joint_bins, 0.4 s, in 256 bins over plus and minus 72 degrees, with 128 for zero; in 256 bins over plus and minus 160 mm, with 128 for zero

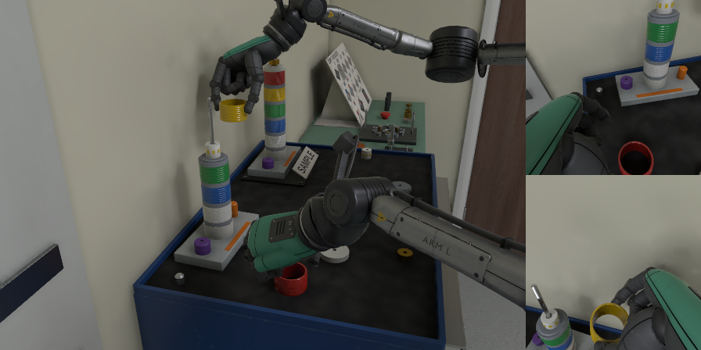R joints 82 19 -56 63 -121 66 -127, 684 -38 231, 6 50 -87, 99 -11 0, 29, tips 15 16 124, 15 74 125, 6 45 63, -11 43 56, -22 42 51. L joints 60 63 -66 106 62 -44 62, 541 178 65, 5 -50 -86, -100 -10 0, 49, tips 15 -3 125, 15 -90 126, 6 -44 74, -10 -40 66, -21 -39 60. Torso joints 351. Base. Camera 399 733 461, 26 -87 -41, -96 -28 -3

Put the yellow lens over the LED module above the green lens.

144 113 129 107 134 134 120 35 128 128 128 128 128 128 128 128 128 128 128 128 128 128 128 128 128 128 128 128 128 128 130 128 128 128 128 128 128 128 128 128 128 128 128 128 128 128 128 128 128 128
